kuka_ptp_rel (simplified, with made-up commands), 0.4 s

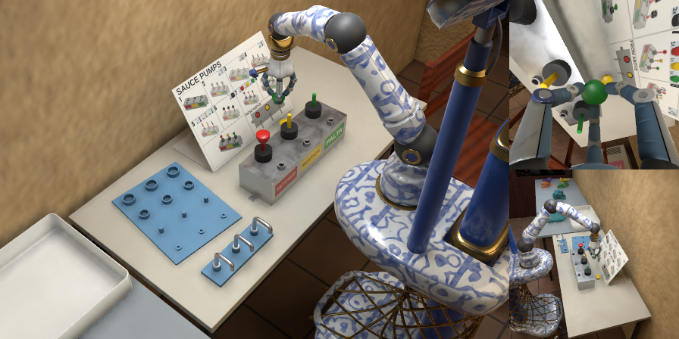R joints -15 36 -33 92 22 58 27, 556 -70 1003, 1 0 -100, 62 -79 0, 34, tips 0 -25 146, 22 14 146, -21 13 146. Torso joints 579. Base. Camera -317 1070 2153, 45 -53 -72, -77 -64 -1

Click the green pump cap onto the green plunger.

PTP_REL {A1 4.47, A2 -8.23, A3 -2.83, A4 5.56, A5 -4.08, A6 1.93, A7 -7.38}
GRIP(19.0)
SET_thumb({thumb_x 0.0, thumb_y 3.5, thumb_z -2.5})
SET_index({index_x -3.9, index_y -2.8, index_z -3.6})
SET_middle({middle_x 3.7, middle_y -2.7, middle_z -3.6})
